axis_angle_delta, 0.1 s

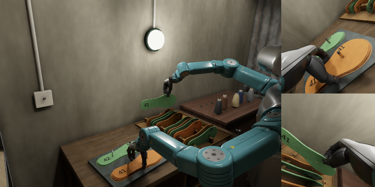R 691 -124 213, 9 0 -100, 87 -48 8, 0, tips 14 41 124, 23 55 125, 6 55 125. L 572 372 36, 0 -5 -100, -96 26 -1, 66, tips 15 -4 124, 24 -88 125, 6 -83 125. Base. Camera 115 996 614, 55 -78 -30, -81 -58 0

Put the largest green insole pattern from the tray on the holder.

right position: -4.0 5.2 0.8; rotation: 0.62 0.32 -0.72 18.8; thumb: 0.2 1.6 -0.7; index: -0.1 -0.7 -0.3; middle: -0.1 -0.8 -0.4
left position: 0.0 0.0 0.4; gripper: 7.5; thumb: 0.0 0.5 0.0; index: 0.0 -0.6 0.0; middle: 0.0 -0.7 0.0
base: 0.0 0.0 0.0
